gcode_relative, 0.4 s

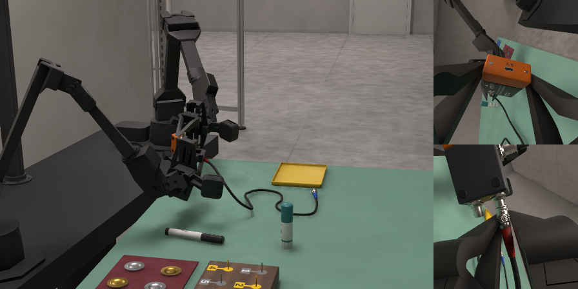R 374 -56 127, 13 99 10, 21 -13 97, 10. L 296 -10 135, -1 -98 -17, -14 17 -97, 50. Camera 969 -1599 628, -33 90 -28, 94 34 -2

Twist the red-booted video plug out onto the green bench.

T1 G91 G1 X23.6 Y-16.7 Z0.4 A1.6 B0.1 C-3.7 S5.2
T2 G91 G1 X-16.2 Y-2.4 Z-3.6 A-0.7 B1.3 C-1.5 S44.9
